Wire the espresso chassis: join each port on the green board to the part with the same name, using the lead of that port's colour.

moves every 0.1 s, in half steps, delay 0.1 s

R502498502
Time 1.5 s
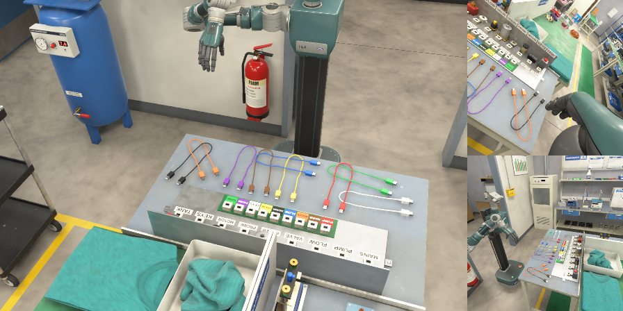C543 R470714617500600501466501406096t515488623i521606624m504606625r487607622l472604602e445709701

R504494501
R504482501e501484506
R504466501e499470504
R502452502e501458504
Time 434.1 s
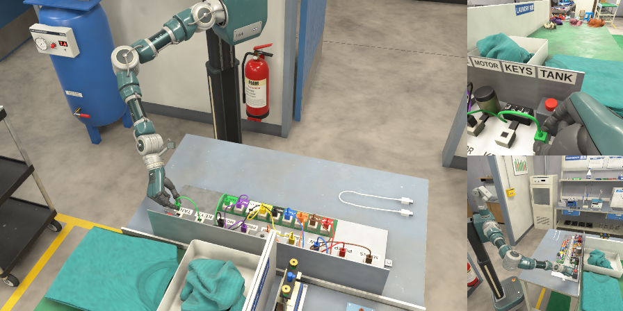C543 R433777495554582480465500406002t516535624i516558625m507545563r490543556l478542551e391696595

hold
hold
hold
R501500506492500497500
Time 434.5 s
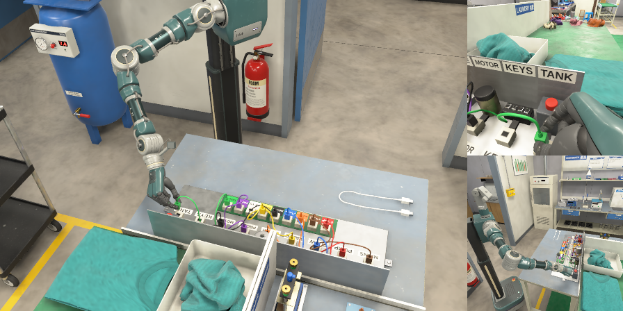C543 R433777495554582480465500406002t515535624i516558625m507545563r490543556l478542551e391696595

R503500505485500494500t502515495i503485495
R505504507481498491500
R505504507481498491500
R499506506479498493500
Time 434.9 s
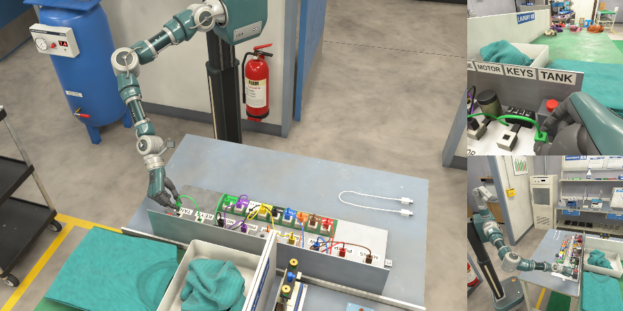C543 R434778495557578474466493406002t515535624i517558626m507545563r490543556l478542551e390701598

R495506505482500495500
R493510505
R498508502
R502510502
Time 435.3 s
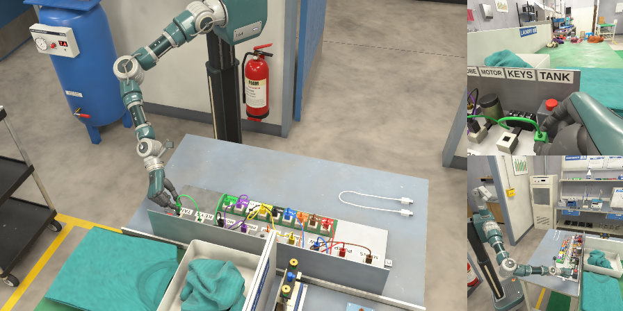C543 R433779495560573466466485407002t515535624i517558626m507545563r490543556l478542551e390712604

R502510502
R501510504
R501508506
hold
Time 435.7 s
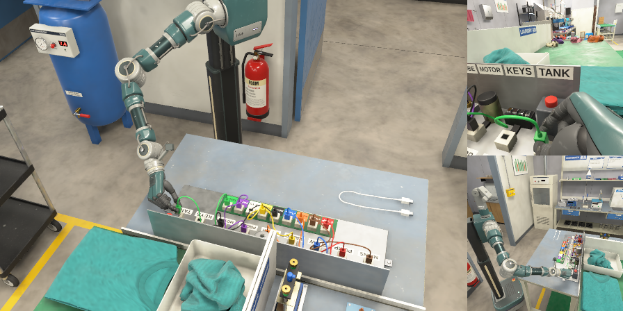C543 R433782495560573466466485407002t515535624i517558626m507545563r490543556l478542551e391714604

R501506504
hold
R501506504
Rt502515495i501485494
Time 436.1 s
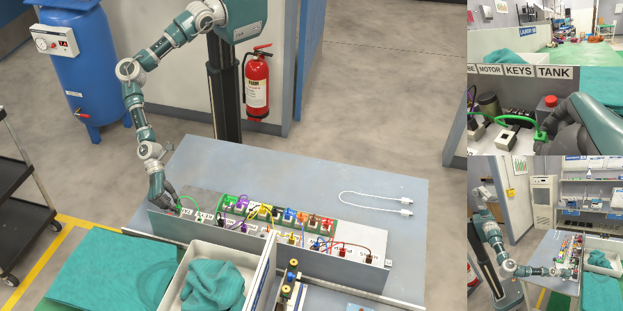C543 R433782495560572466466484407002t516535624i517558626m507545563r490543556l478542551e391714604

R501508504
R499508504
R501508504
R499508504
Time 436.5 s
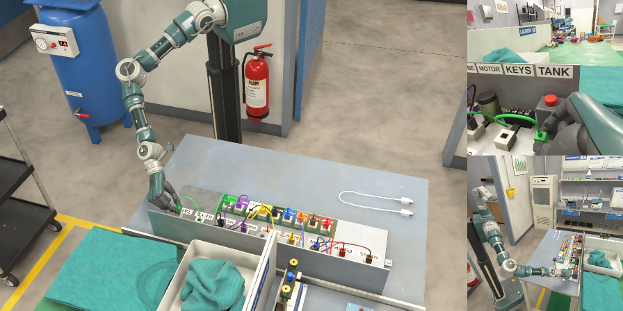C543 R433782495560572466466484407002t516535624i516558625m507545563r490543556l478542551e391715604

hold
hold
hold
hold
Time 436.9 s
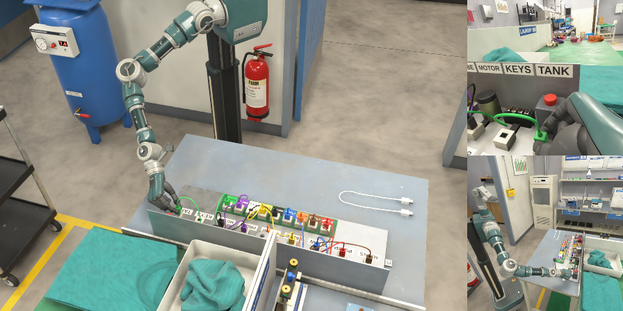C543 R433783494560572466466485407002t516535624i516558625m507545563r490543556l478542551e391715604

R500500502
R500496500t501511496i502489496
Rt500504499i500496499
Rt500499500i500501500
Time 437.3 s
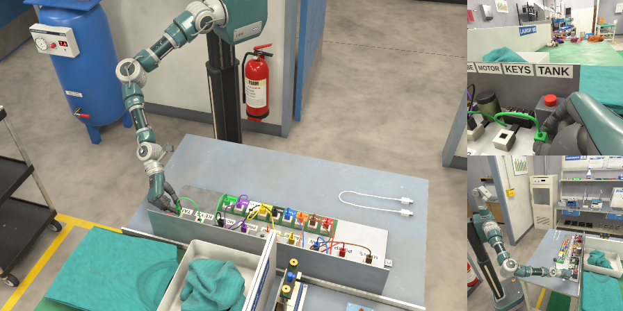C543 R433783494560573466466485407002t516535624i516558625m507545563r490543556l478542551e391714603

Rt500499500i500501500
Rt500498500i500502500
Rt500498500i500502500
Rt500495500i499506500m500500502r500499501l500499501
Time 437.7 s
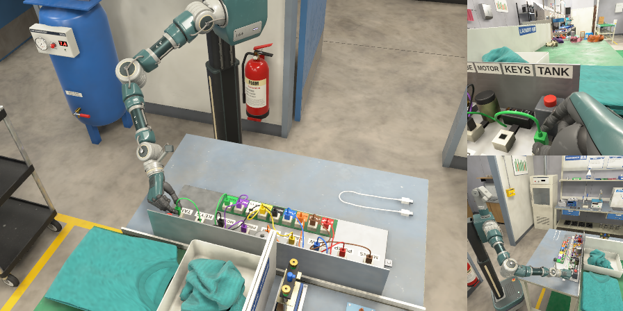C543 R433783494560573466466485407006t516532625i516561626m507545563r490543556l478542551e391714603

Rt499492500i499508500m500499505r500499504l500500503
Rm500499504l500499503
Rm499498505r500499507l501498504
Rt500499500i500502500m499498504l501498504
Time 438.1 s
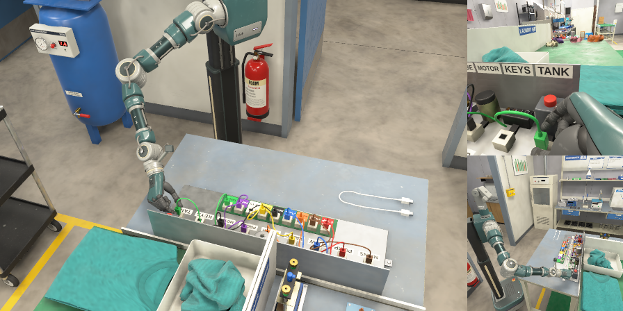C543 R433783494560573466466485407016t515525625i515567626m507544568r490541560l478541554e391714603

Ri500502500m500499504r500499505l500500503
R501498504500504498500m500500502l500500503
R505496505500518498500i500503500m500501502
R505496507501536496500e510566540
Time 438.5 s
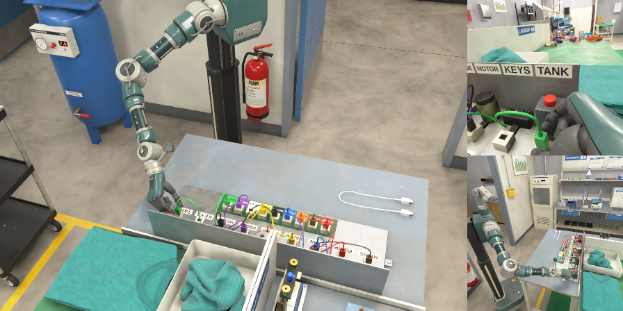C543 R433783494560572465464485408016t515524625i515568625m507542572r490540566l478539558e391715604

R503494509503546496500i500503500m500501502l501500501e525590550
R503490507503556496500i499500500e549608548
R503492509503566494500i500499500e577616538
R505492509503574494500e594604518
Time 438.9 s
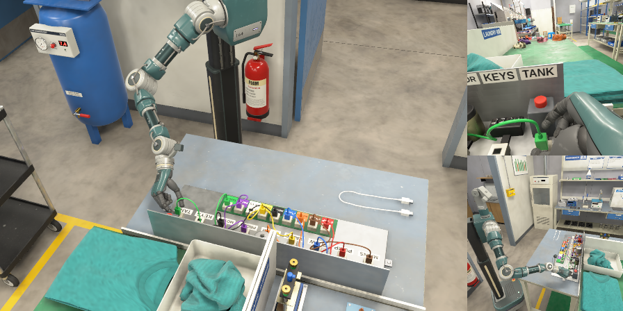C543 R433782494546572448435488425018t515524625i515571625m506543574r490540566l479539559e396731613

R507492507503576494500e606586496
R509492505503576494500e611566476
R512492504503574494500e615546461
R512492502503574494500e615526446
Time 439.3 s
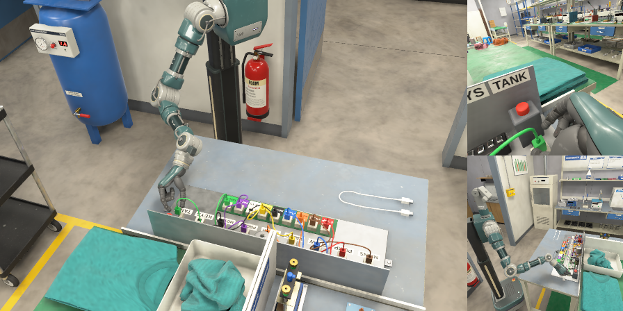C543 R432780495517572433405492468017t515524625i515570625m507543574r490540566l479539560e416749614

R512492502503574492500t500503500i500498500e615510436
R512492500503574492500t500504499i500497499e612492428
R512492500503572494500t501508498i501492498m500500499r500500498l500500499e605474423
R510492499502548498500t500501500i500499500m500500501r499500500l500499500
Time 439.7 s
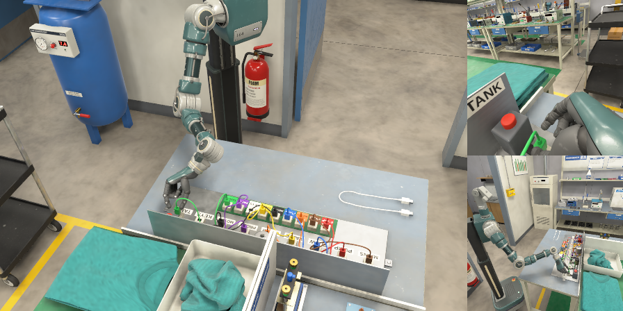C543 R433779495485573434402497519013t515527624i515568625m507543574r490540566l479539560e438753603

Rt500504499i500496499m500500499r500500499l500500499
R499496504500504500500t501508498i501493498m500500497r500500497l500500498
R497496504t500499500i500501500m500500501r500500501l500500501
Ri499504502l500500501
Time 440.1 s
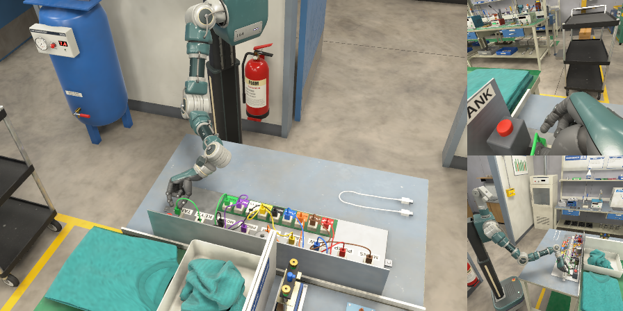C543 R434778495475574437406498534003t516534623i516561623m507543572r490540564l479539558e447750596

Rt499499502i499502502
hold
Rt500504501i500495500
Rt500505500i500495500
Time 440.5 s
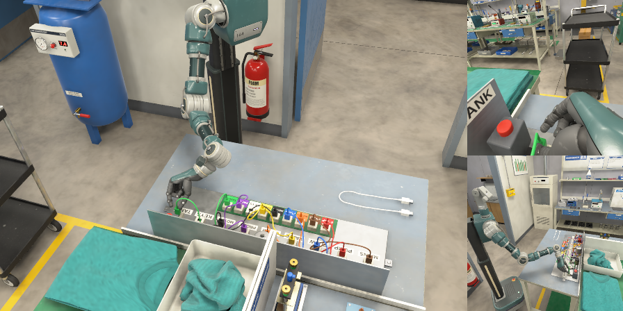C543 R434778495475574437406498534007t515532625i515564625m507543574r490540566l478539559e447750596

Rt500506500i501495500
Rt500506500i501495500
Rt500506500i501495500
Rt499506499i500495500
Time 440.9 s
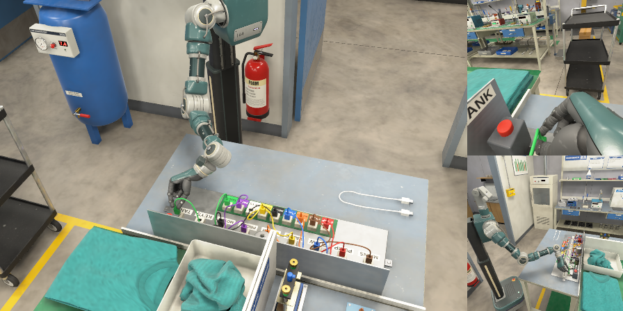C543 R434778495475574437406498534000t516537625i516558626m507543575r490540566l478539559e447750596

Rt499503499i500498499
Rt500509497i501492497m500500499r500500499
Rt500514495i502487495m500500497r500500497l501500497
Rt500511497i502490497
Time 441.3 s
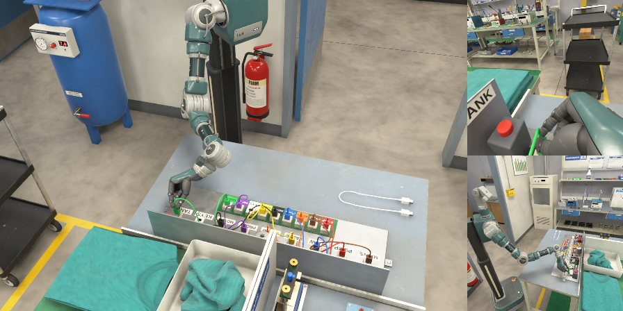C543 R434778495475574437406498534000t516540625i516556625m507543573r490540565l479539559e447750596

Rt500509498i501492498m500500497r500500497
Rm500500497r500500497l501500498
Rm500500497l500500498
Rt500510497i502490497m500500497r500500497l500500498
Rt500512496i502488496m500500497r500500497l500501498
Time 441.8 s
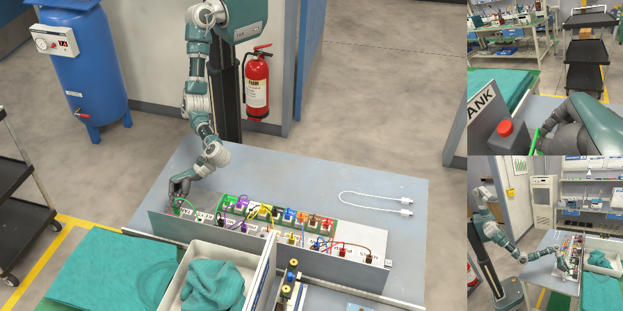C543 R434778495475574437406498534000t516540625i516556626m507543569r490540561l479539555e447750596

R502506502t500514495i502486495m500500497l501501498
R501516504t500515494i502485494m500500497r500501498l500501498
R503522505t501517494i503484494m500500497r500501498l500501498
R503526507
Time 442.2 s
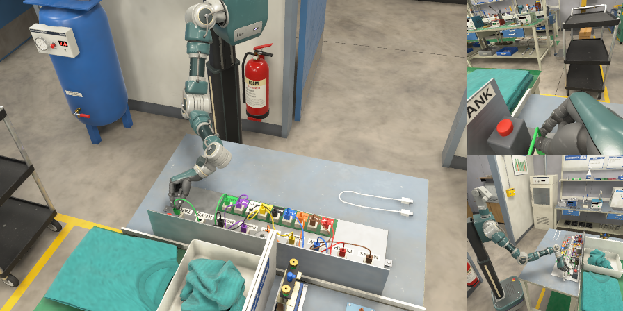C543 R434779495475573436406498534000t517540625i516556626m507543565r490540558l479540553e447750596

R503530505i503484494m500501498r500501499l500501499
R501536504l500501499
R501538504
R499536506m500501499r499501499
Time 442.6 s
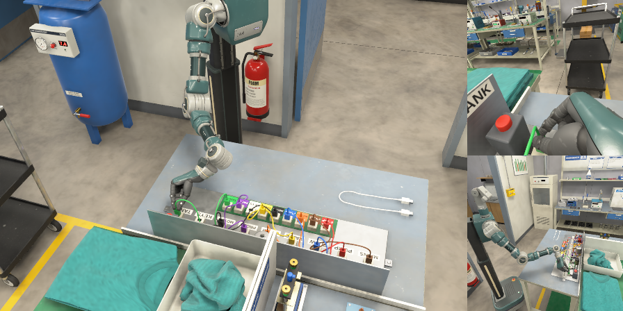C543 R435781495475572435406498534000t519540625i517556626m507544563r490541557l478542551e448750596

R499538508
R499542506
R499542508
hold
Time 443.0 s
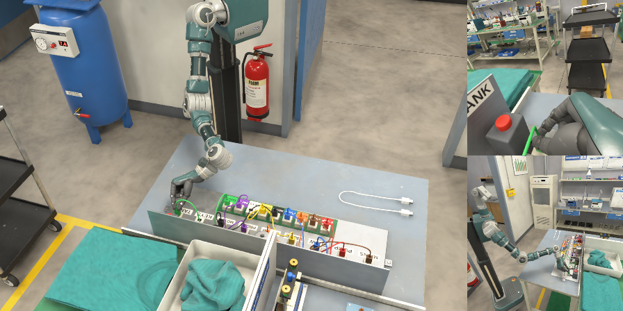C543 R435781495475571435406498534000t520540625i518555626m507545562r490542556l478542551e448750597

R499540508
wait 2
R497518506
R496496501
R496486501
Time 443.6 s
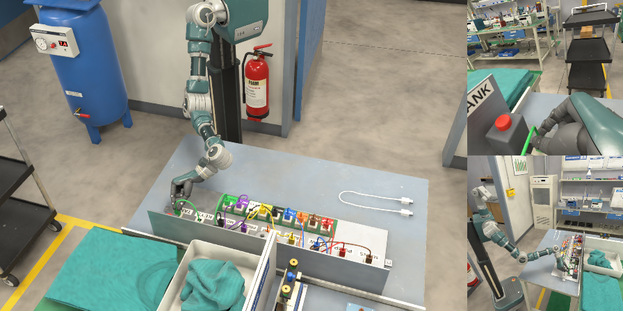C543 R435781495475572436406498534000t520540625i518555626m507545562r490542556l478542551e448750596

R495480503
R497482506
hold
Rt500518493r500501499
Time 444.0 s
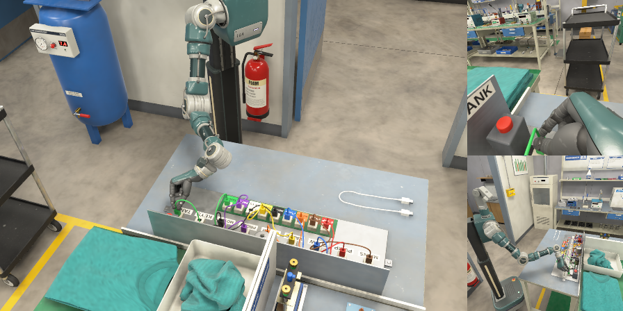C543 R434780495476574438406498534000t516539625i517555626m507545562r490542556l478542551e448750596

Ri502485494
R501496504500500500500
Rr500501500
hold
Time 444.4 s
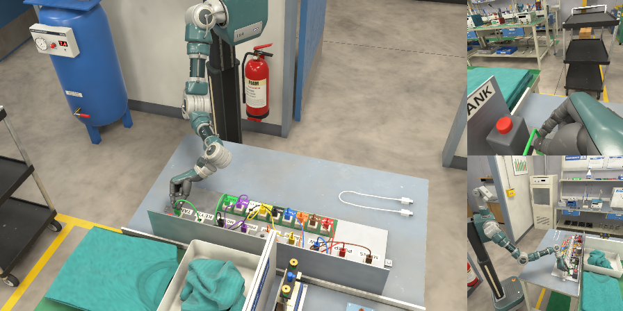C543 R434779495476574438406497534000t516539625i516554626m507545562r490543556l478542551e448750596

hold
hold
R500498502
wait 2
R501498504
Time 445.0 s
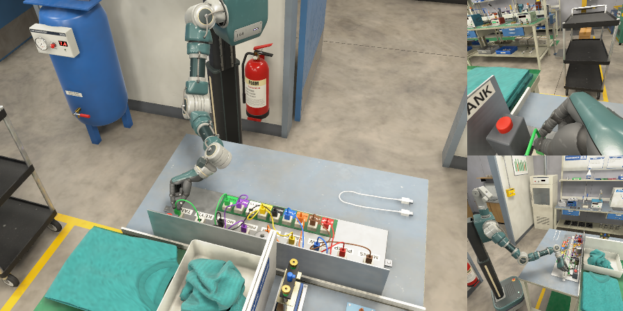C543 R434779495476574438406497534000t516539625i516554626m507545562r490543556l478542551e448750596

hold
Rt500511496i501492497m500500502r500499502l500499501
Rt500497498i500504499m500499507r500499504l501498505
Rt499488499i499512500r500497507l500499505
Rt500487499i499514500m499499508r500498507l501498507
Rr500499505
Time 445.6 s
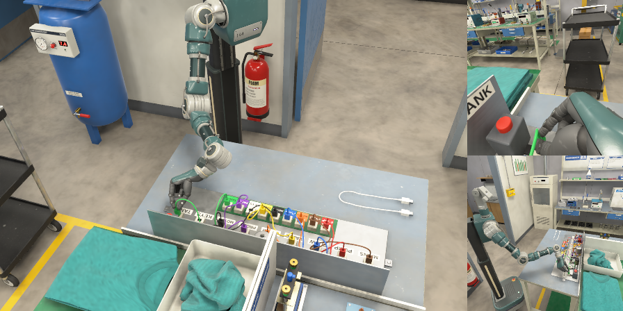C543 R434779495476574438406497534000t516536624i516558625m507544568r490541560l478540555e448750596

Rt500495500i500504500m500499504r500500502
Rt500499500m500500502r500500502
R500496502
R501484506
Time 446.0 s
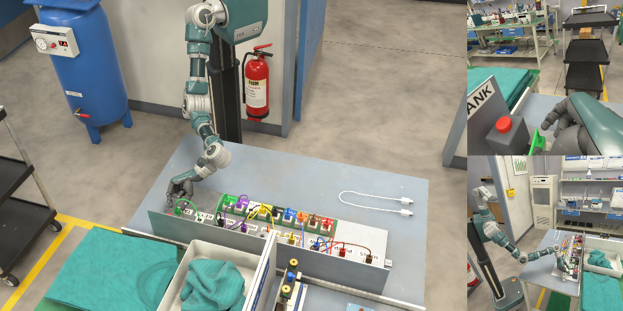C543 R434779495476574438406497534015t515525624i516568625m506543574r490540565l479539559e448750596

R502468512498500500500i499500500
R505452519
R507440523
R507422523
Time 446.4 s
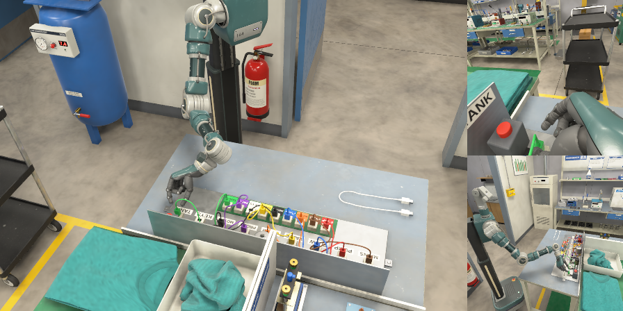C543 R435774497476574437406498534015t515526624i515568625m506544574r490540566l479539559e447751597

R506410525500500502500
R507412523e490488486
R505426519
R504456511
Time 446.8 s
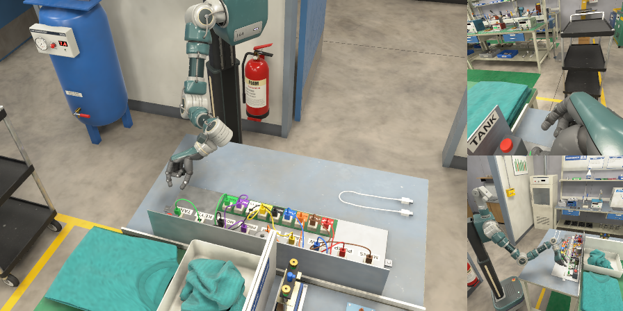C543 R436758501476574437406497534015t515526624i515568625m506544574r490540566l479539559e446750597

hold
R502498502
hold
hold
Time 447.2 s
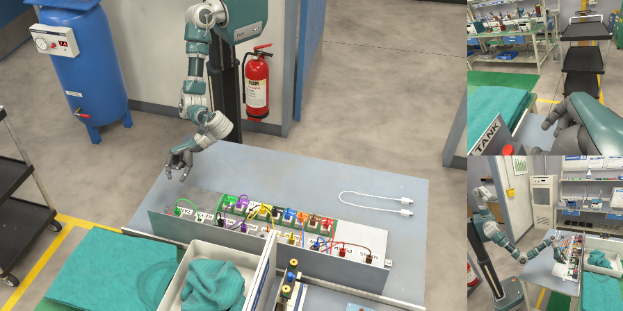C543 R437752502475574437406497534015t515526624i515568625m506544574r490540566l479539559e445749596

hold
R500498502
R498498500
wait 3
B500501499
B503504496
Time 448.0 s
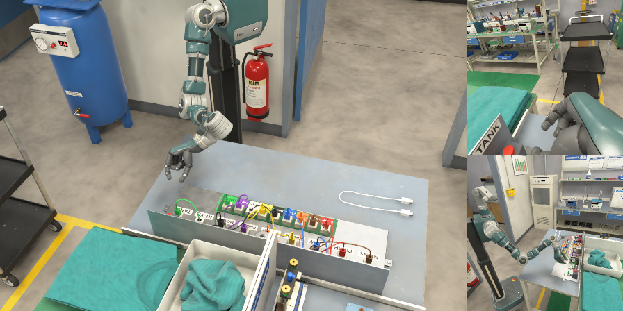C543 R436752502475574437406497534015t515526624i515568625m506544574r490540566l479539559e445749595

B506510490
B511518484
B515525478
R503496504 B519531472
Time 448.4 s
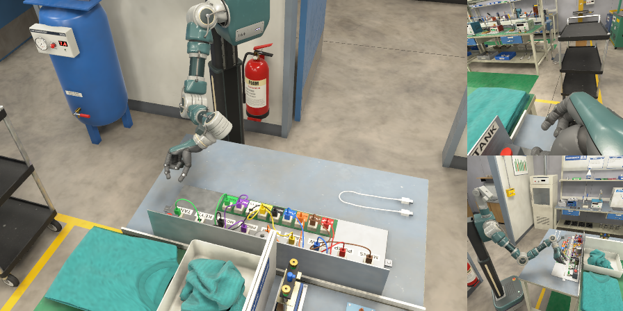C543 R436752503474574438407497536015t515526624i515568625m506544574r490540566l479539559e447749596

B523536467
B526541462
B530546458
B533550453
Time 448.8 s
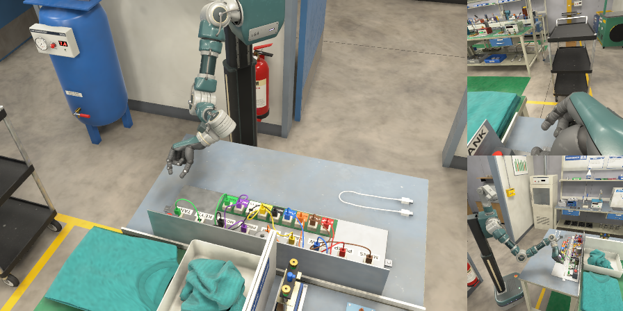C543 R437752508468574440410497544015t515526624i515568625m506544574r490540566l479539559e456749599

B536554449
B537557446
B539559444
B541561442
